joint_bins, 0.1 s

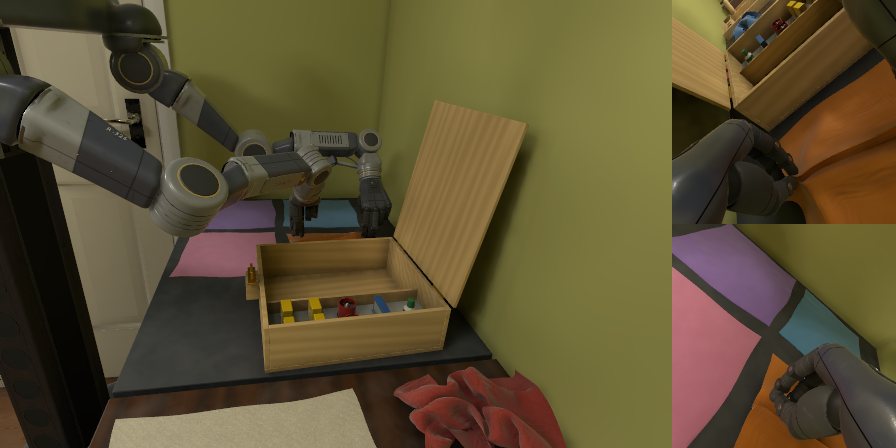R joints -20 60 -63 44 81 -62 -56, 432 228 46, 0 0 -100, -26 97 0, 0, tips 16 50 119, 24 54 125, 5 40 119, -10 43 55, -22 42 50. L joints 19 56 -3 33 40 -91 -93, 608 268 46, 0 -1 -100, -26 97 -1, 0, tips 16 -44 122, 24 -55 125, 5 -54 124, -10 -43 56, -22 -42 51. Torso joints 564. Base. Camera 579 -656 469, -5 91 -40, 100 8 5

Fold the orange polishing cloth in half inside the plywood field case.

128 128 128 127 128 128 127 0 127 126 128 129 130 128 127 130 128 128 127 128 128 128 128 128 128 128 128 128 128 128 0 128 128 128 128 128 128 128 128 128 128 128 128 128 128 128 128 128 128 128
